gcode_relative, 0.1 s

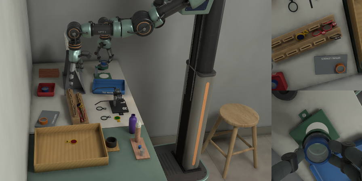R 404 -281 119, 0 0 -100, -79 61 0, 32, tips 0 -25 145, 12 24 146, -12 24 146. L 636 103 236, 0 0 -100, 44 90 0, 126, tips 0 75 145, 12 -74 147, -12 -74 147. Base. Camera 866 1665 1065, -29 -82 -50, -95 30 6

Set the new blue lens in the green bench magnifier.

T1 G91 G1 X0.0 Y0.3 Z-0.9 A0.0 B0.0 C3.4 S17.4
